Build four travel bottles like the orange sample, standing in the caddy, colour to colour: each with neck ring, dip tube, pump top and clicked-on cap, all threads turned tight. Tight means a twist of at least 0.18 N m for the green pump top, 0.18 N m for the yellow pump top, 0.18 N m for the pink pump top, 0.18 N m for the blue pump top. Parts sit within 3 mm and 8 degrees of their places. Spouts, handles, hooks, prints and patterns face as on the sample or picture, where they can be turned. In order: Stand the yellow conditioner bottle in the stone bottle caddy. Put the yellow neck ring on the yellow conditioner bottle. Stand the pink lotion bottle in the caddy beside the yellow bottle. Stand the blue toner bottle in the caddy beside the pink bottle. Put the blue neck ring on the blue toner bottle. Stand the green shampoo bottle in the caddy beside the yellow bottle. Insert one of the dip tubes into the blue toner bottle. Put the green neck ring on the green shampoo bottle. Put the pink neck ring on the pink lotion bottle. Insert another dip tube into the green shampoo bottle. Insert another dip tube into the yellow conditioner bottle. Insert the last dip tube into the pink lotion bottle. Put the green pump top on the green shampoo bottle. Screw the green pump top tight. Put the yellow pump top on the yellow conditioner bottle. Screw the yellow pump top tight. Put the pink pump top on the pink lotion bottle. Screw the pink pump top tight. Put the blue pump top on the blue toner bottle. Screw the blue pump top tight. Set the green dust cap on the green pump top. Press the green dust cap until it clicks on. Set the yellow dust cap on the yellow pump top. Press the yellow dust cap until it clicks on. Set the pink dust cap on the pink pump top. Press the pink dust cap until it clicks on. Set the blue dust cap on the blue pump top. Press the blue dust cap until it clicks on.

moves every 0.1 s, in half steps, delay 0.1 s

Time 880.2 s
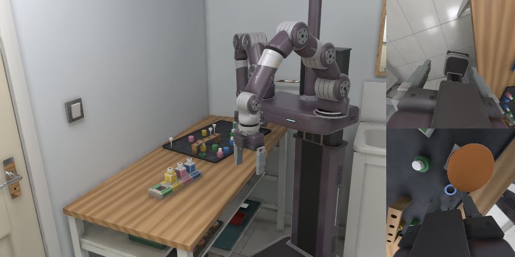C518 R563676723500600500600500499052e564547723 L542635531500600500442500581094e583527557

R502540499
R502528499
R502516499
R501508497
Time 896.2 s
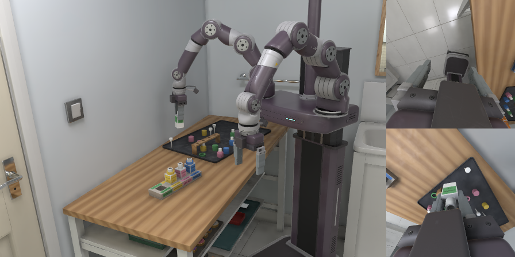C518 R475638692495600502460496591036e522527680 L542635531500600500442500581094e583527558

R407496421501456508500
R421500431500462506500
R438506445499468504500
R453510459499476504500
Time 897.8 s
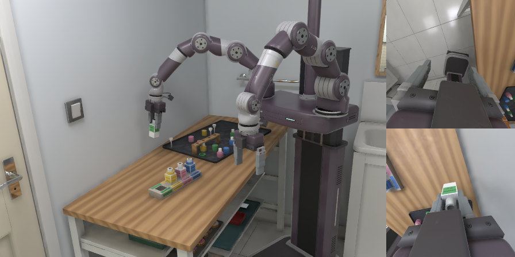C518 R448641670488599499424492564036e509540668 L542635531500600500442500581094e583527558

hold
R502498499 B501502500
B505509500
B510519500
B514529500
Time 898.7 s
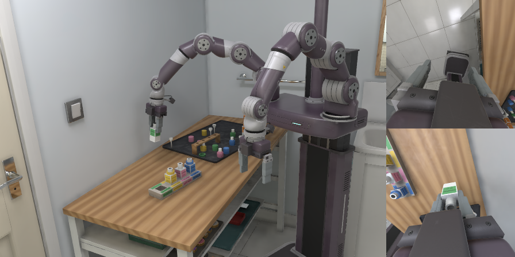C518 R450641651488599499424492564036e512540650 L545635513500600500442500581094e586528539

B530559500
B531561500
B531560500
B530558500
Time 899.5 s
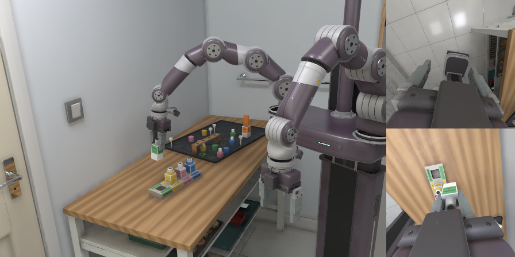C518 R458641597488599500424491564036e520540596 L553635459500600500442500581094e593527485

B513526500
B508516500
hold
hold
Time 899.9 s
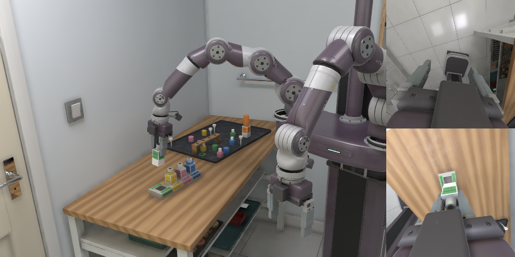C518 R460640584488599500424491564036e522540583 L555635445500600500442500581094e596527473

hold
hold
hold
R503496495500500500500
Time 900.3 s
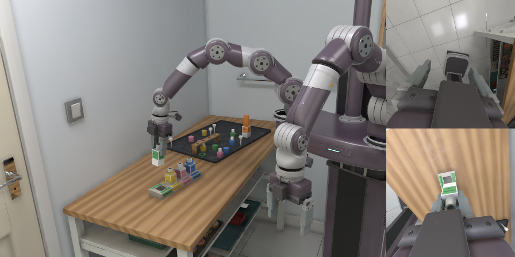C518 R460641585488599499424492564036e522540584 L555635447500600499442500581094e595527473

hold
hold
R503500501
R504514499
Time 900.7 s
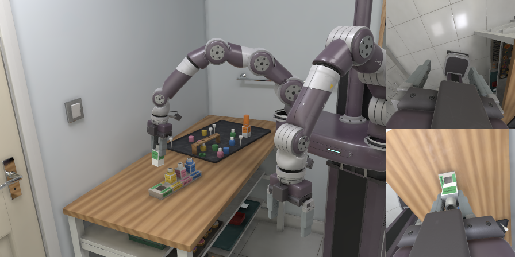C518 R460641584489599499424492564036e522540583 L555635446500600500442500581094e595527473

R504532499
R506552498
R506566498
R504566499
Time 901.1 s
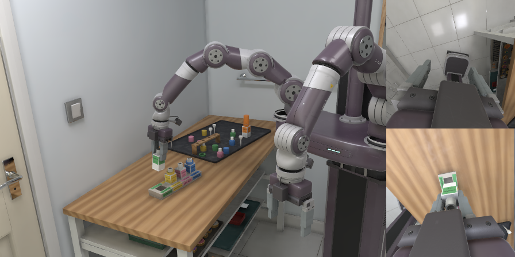C518 R460648584489599499424492564036e520544583 L555635446500600500442500581094e595527472

R504558499
R502540499
R502524499
R504510501
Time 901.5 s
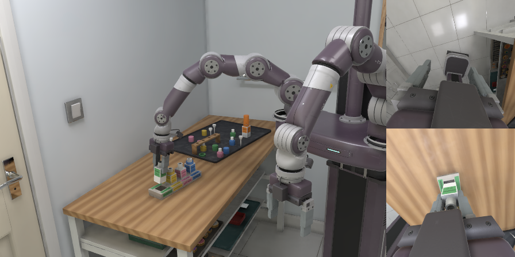C518 R460660584489599499424492564036e516553583 L555635446500600500442500581094e595527473

hold
hold
R502496499
hold
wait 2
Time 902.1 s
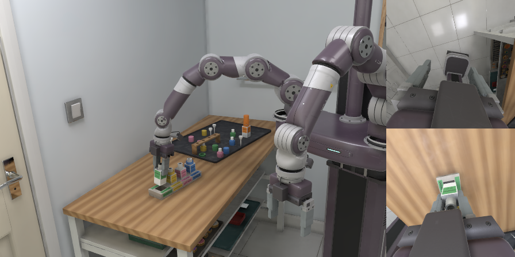C518 R461662584489599499424492564036e516554584 L555635446500600500442500581094e595527473

hold
R502506499
R502516499
R502520499
R502518499
R502512499
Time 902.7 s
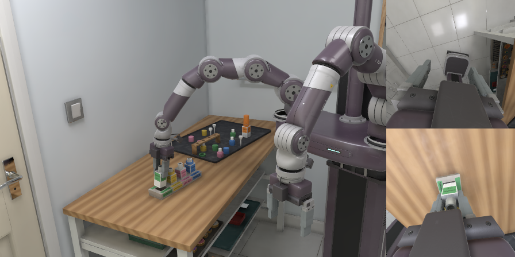C518 R460665584489599499424492564036e515557584 L555635446500600500442500581094e595527473

R504508499
R508502499
R511500501
R509502501
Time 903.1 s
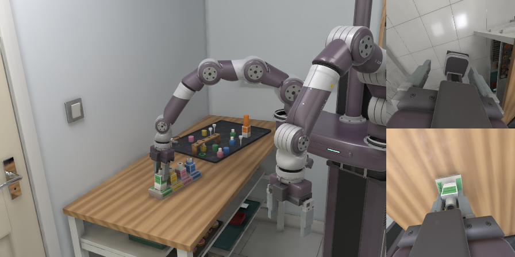C518 R461668584489599499424492564036e515558584 L555635446500600500442500581094e595527473

R504506501
R502506499
R500504500498500501500
R502502499
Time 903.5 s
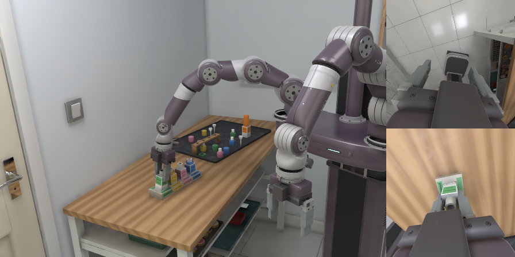C518 R461669584489599499424492564036e515559584 L555635446500600500442500581094e595527473

hold
hold
hold
R497502499502500493500
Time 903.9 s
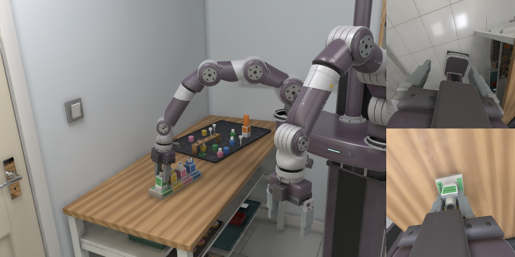C518 R461670584488599498424492565036e514560584 L555635446500600500442500581094e595527473

R495508497502500487500
R495512497502500487500
R496510499501500489500
R498508501500500494500
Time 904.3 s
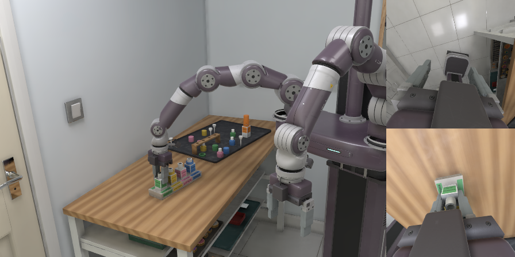C518 R460672584498600500424498564036e513565583 L555635446500600500442500581094e595527473

R500504500499500496510
R502500499500500500508
R502500499
hold
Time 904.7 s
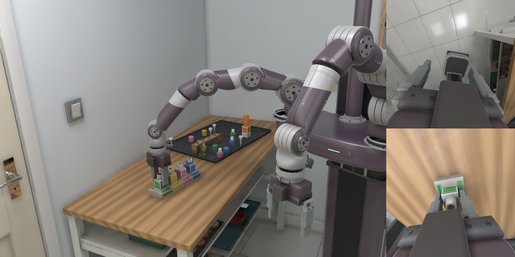C518 R460673584500600499424500565044e512569583 L555635446500600500442500581094e595527473

R502498499500500500500
hold
hold
hold
R502480499
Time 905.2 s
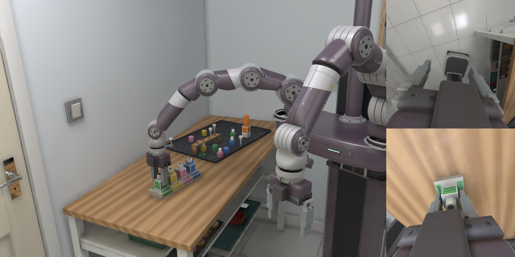C518 R460673584500600499424501565044e512569583 L555635446500600500442500581094e595527473

R504462501
R505442503
R512428511500506500500
R537432543500522500500
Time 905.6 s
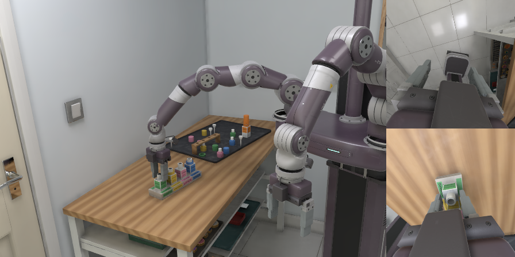C518 R460666584500600499424500565044e513563583 L555635446500600500442500581094e595527473

R565448576499540498495
R579466594499548498500
R584478601500552500500
R584488603502554499500
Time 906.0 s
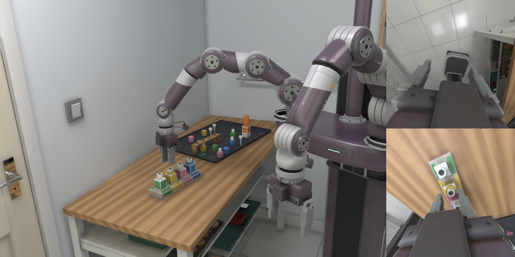C518 R473655600499600499445501584039e522545595 L555635446500600500442500581094e595527473

R584492603501554497500
R584494603499554498500
R586494602499554498500
R587496604501554497500
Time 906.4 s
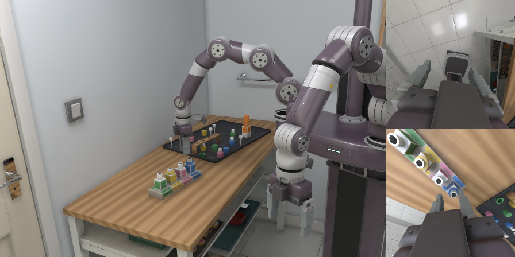C518 R488653619499600499477501597039e528540605 L555635446500600500442500581094e595528472

R587500604502552499500
R586502602502552499500
R584502603501554497500
R584504603501554497500
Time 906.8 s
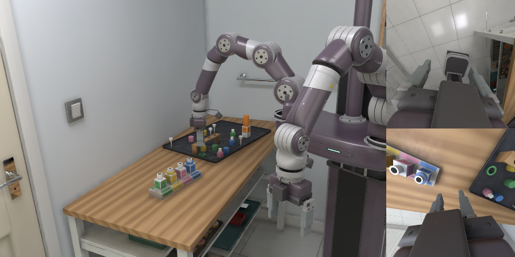C518 R505653641499600499515501599039e538538618 L555635446500600500442500581094e595528472

R586506602502554499500
R585506605502554499500
R585506605500554500500
R586508602500554500500
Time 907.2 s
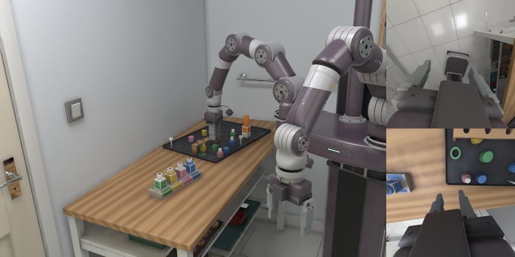C518 R525655665499600499556501583039e551541635 L555635446500600500442500581094e595528472

R586512602501554497500
R584514603501552497500
R584516601502552499500
R576518591502548499500
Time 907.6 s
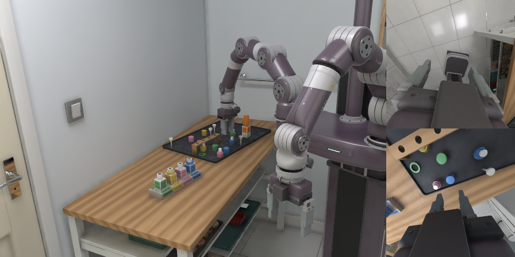C518 R542658686499600499583501555039e563548646 L555635446500600500442500581094e595528472

R566520579502542499500
R554520562502532499500
R540520546502524499500
R524518528502516499500 L501500497
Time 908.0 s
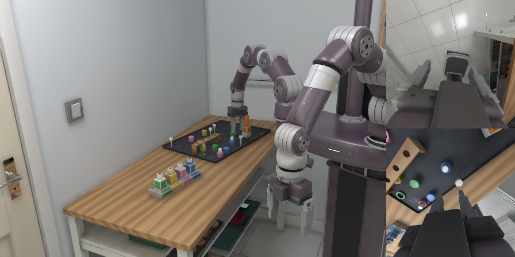C518 R554662700499600499595501532039e569556652 L555635446500600500442500581094e595528472

R513516513502508499500
R506508506
hold
hold
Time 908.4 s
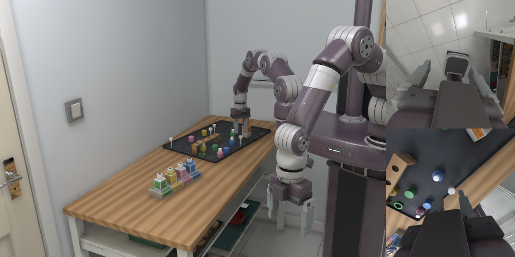C518 R557665704499600499597501525039e571560654 L555635446500600500442500581094e595528472

hold
R501498497
R501500497
R502510499
R504522501
R504530501
